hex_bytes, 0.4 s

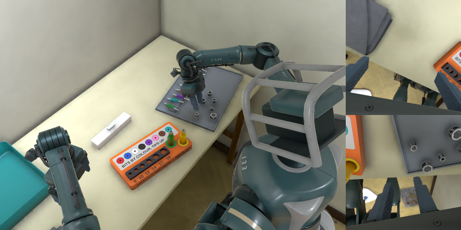R 107 925 863, 27 95 -18, 45 4 89, 34. L -276 809 437, 0 100 0, 37 0 93, 110. Base. Camera 1060, 0 76 66, 100 -1 0

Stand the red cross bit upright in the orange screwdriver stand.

8028AE8058427D2883B0C800800800800800800000800800800
